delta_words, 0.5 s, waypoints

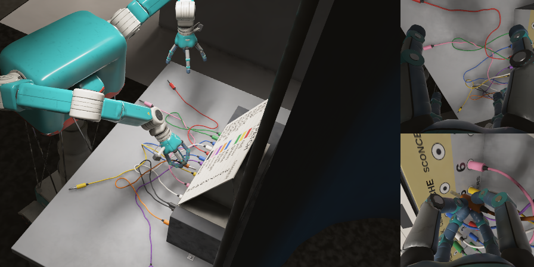R 122 1387 1085, 63 72 -29, -15 48 86, 9, tips 0 -7 118, 17 0 122, 0 15 122, -4 0 116. L 103 1216 1462, 12 99 -10, 99 -11 12, 126, tips 0 73 123, 73 0 123, 0 -73 123, -73 0 123. Base. Camera 1513, 10 74 66, 99 -13 0

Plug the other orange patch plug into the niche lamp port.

R right 16 up 1 near 6 tipaway 1 tipleft 1 close 9t500506496i477500486m500478487r508500494 L right 0t500500500i500500500m500500500r500500500 B500500500
